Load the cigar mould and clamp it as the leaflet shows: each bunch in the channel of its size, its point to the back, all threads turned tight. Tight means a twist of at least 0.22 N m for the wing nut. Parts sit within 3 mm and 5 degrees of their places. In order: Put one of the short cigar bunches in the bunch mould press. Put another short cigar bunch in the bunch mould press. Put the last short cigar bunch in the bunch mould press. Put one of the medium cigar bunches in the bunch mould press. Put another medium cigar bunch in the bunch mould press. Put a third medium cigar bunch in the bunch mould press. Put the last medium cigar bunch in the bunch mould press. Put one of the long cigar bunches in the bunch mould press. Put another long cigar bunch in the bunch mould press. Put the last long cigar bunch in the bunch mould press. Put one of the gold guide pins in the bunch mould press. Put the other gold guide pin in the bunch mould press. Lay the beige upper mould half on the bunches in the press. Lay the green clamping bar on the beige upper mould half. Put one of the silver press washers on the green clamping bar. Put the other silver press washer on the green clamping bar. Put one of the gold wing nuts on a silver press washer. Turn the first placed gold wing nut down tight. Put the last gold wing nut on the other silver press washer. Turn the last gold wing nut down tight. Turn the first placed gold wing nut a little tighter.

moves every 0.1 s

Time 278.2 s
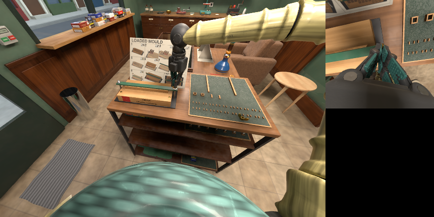C548 R513592384500600500579500439004e615511324

R500500500500554500500
R500500500500554500500
R500500499500554500500e485474490
R500500499500554500500
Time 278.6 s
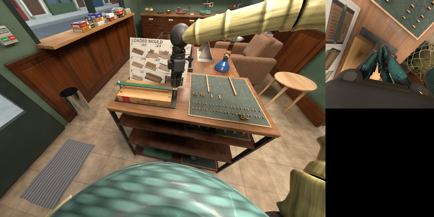C548 R513592384500600500499500400004e609501320

R500500499500555500500
R500500499500555500500
R499500499500554500500e477473487
R499500498500555500500
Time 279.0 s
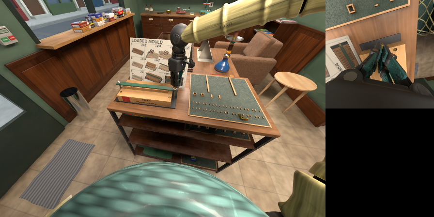C548 R513592384500600500426499433004e601490315

R499500498500555500500
R499500498500554499540e470472486
R499501498500554499540
R498500499500551500540e466474485
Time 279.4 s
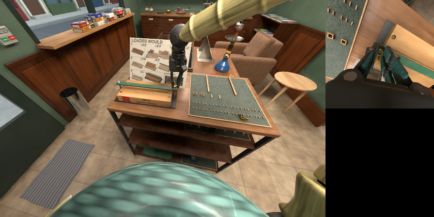C548 R514592384500600499401500511029e589479310

R499499500500517500539
R500499500500473500500
R502501501500451500500
R502500501500446500500
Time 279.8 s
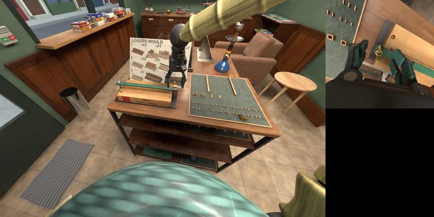C548 R513592384500600499400500502068e592481311

R499499500500445500500
R499499500500445500500e525526512
R501501500500446500500
R500500500500446500500
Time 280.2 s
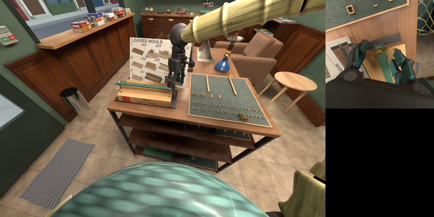C548 R514592384500600500439500421068e603492316

R499500500500446500500
R500500500500446500500
R500501500499446500500
R500500500499446500460
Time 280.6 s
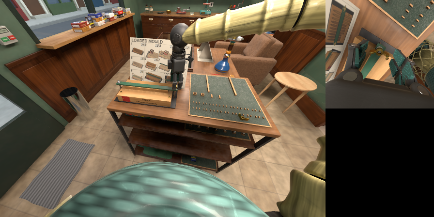C548 R513592384500600500518500402068e611504321

R499500500500447500460
R500500500500448500460
R500501499500448500490
R500501499500448500490
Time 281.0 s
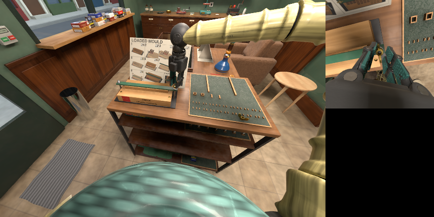C548 R514591384500600500578500437027e616514325

R500500500500476500473
R499500500500518500500
R498500500500544500500
R499500499500552500500e490477492
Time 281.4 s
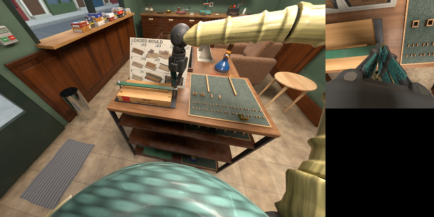C548 R513592384500600500584500446004e616513325

R499500499500554500500
R499500499500554500500
R499500499500555500500
R499500499500555500500e484474490
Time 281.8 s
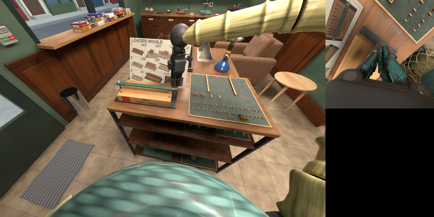C548 R513592384500600500518500402004e611503321

R499500499500554500500
R499500499500555500500
R499500499500555500500e479473488
R498500499500554500500
